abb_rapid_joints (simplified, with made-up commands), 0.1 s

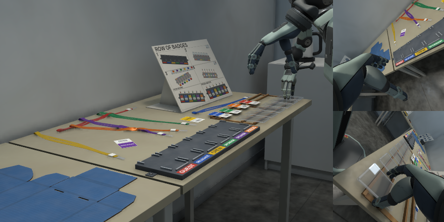R joints 142 46 -66 112 -51 -37 -124, 213 -443 23, -1 0 -100, 36 93 0, 69, tips 13 -2 104, 20 80 105, 5 80 106, -9 34 55. L joints 154 2 -86 121 -71 -21 -35, 327 456 271, 0 0 -100, -100 0 0, 81, tips 13 10 103, 18 -89 104, 3 -90 105, -11 -90 102. Torso joints 666. Base. Camera 370 1518 427, 20 -95 -24, -98 -20 -2
T_ROB_R: MoveAbsJ [142.2,46.1,-66.3,112.4,-50.6,-37.3,-123.6], v10, fine, tool0;
T_ROB_R: g_MoveTo 69.5;
T_ROB_R: Set_thumb [12.7,-1.7,104.2];
T_ROB_R: Set_index [19.9,80.3,105.5];
T_ROB_R: Set_middle [5.3,80.4,105.7];
T_ROB_R: Set_ring [-8.7,33.8,55.3];
T_ROB_L: MoveAbsJ [154.4,2.3,-85.7,120.5,-70.9,-20.7,-35.3], v10, fine, tool0;
T_ROB_L: g_MoveTo 80.6;
T_ROB_L: Set_thumb [12.6,10.3,103.3];
T_ROB_L: Set_index [17.7,-89.0,104.3];
T_ROB_L: Set_middle [3.3,-89.5,105.3];
T_ROB_L: Set_ring [-10.6,-90.1,102.1];
Set_torso [665.8];
Set_base [0.0,0.0,0.0];

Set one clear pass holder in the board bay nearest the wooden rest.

T_ROB_R: MoveAbsJ [142.2,46.1,-66.5,112.6,-50.7,-37.3,-123.8], v10, fine, tool0;
T_ROB_R: g_MoveTo 69.8;
T_ROB_R: Set_thumb [12.8,-2.5,104.5];
T_ROB_R: Set_index [20.0,80.3,105.8];
T_ROB_R: Set_middle [5.3,80.1,105.5];
T_ROB_R: Set_ring [-8.9,33.9,55.0];
Set_base [-0.3,-0.1,0.0];
